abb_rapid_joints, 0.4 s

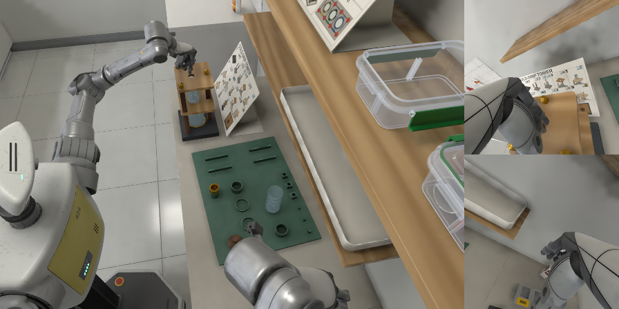R joints 92 58 -47 87 -106 96 -135, 657 -170 529, 0 0 -100, 100 0 0, 104, tips 9 -10 133, 25 112 135, 7 113 135, -11 113 131. L joints -33 73 57 110 63 -87 36, 345 768 373, 1 0 -100, -73 -68 -1, 0, tips 22 -47 87, 19 -51 134, 7 -47 80, -10 -43 72. Torso joints 796. Base. Camera 510 -341 1200, 1 62 -78, 100 -1 0
T_ROB_R: MoveAbsJ [92.4,58.1,-47.4,86.7,-106.5,96.4,-135.1], vmax, fine, tool0;
T_ROB_R: g_MoveTo 103.7;
T_ROB_R: Set_thumb [8.8,-9.9,133.1];
T_ROB_R: Set_index [24.9,112.2,134.9];
T_ROB_R: Set_middle [6.5,112.7,135.3];
T_ROB_R: Set_ring [-11.4,113.1,131.3];
T_ROB_L: MoveAbsJ [-33.0,73.3,57.2,110.2,63.2,-87.3,36.4], vmax, fine, tool0;
T_ROB_L: g_MoveTo 0.0;
T_ROB_L: Set_thumb [22.5,-47.4,86.7];
T_ROB_L: Set_index [19.0,-51.2,134.4];
T_ROB_L: Set_middle [6.5,-47.1,80.2];
T_ROB_L: Set_ring [-10.4,-43.5,71.6];
Set_torso [796.2];
Set_base [0.0,0.0,0.0];

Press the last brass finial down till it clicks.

T_ROB_R: MoveAbsJ [92.4,57.9,-47.5,86.6,-106.6,96.3,-135.2], vmax, fine, tool0;
T_ROB_L: MoveAbsJ [-36.0,66.5,61.0,119.8,62.4,-90.9,37.3], vmax, fine, tool0;
T_ROB_L: Set_thumb [22.8,-48.1,86.9];
T_ROB_L: Set_index [18.6,-51.5,134.3];
T_ROB_L: Set_middle [6.4,-46.8,80.7];
T_ROB_L: Set_ring [-10.5,-43.2,71.8];
Set_base [-0.1,0.2,0.0];
